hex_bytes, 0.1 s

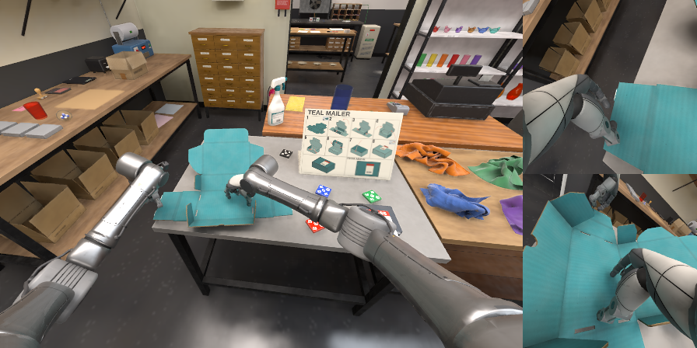R -94 646 546, 0 100 1, -89 0 45, 50, tips 11 5 134, 16 97 136, 7 47 80, -11 43 72. L -413 643 522, 25 94 -22, 70 -33 -63, 16, tips 16 -28 122, 18 -73 123, 7 -47 80, -11 -44 72. Base. Head 3 42. Camera 664, 0 67 74, 100 0 0

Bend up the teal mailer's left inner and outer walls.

800800800800800800A938017F47F980080080080080080080080080083F82981A7D3805804D79800800800800800800800800800800800800800800800800800
